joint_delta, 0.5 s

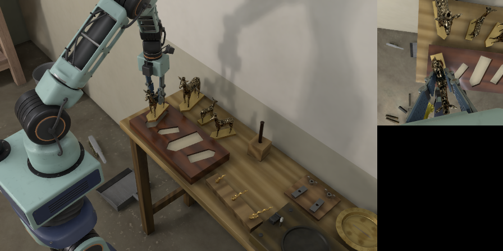R joints 11 45 35 105 -38 42 28, 502 127 138, 0 -1 -100, 28 -96 1, 28. Torso joints 451. Base. Camera -243 -759 1081, 52 50 -69, 69 -72 0

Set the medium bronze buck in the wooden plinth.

R480513474518479463526472 B500500500
